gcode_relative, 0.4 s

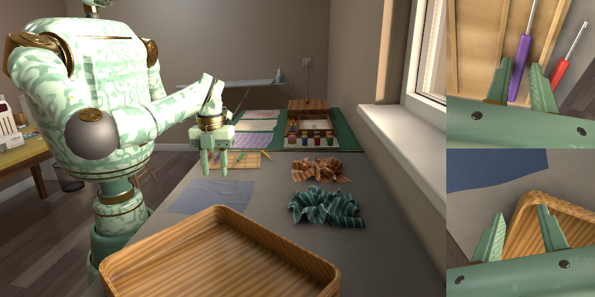R 433 -126 150, 0 0 -100, 100 -1 0, 39. L 293 310 25, -1 0 -100, -99 -12 1, 22. Base. Camera 670 -792 454, -28 90 -33, 96 27 -8

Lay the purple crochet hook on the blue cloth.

T2 G91 G1 X0.2 Y-0.5 Z-3.3
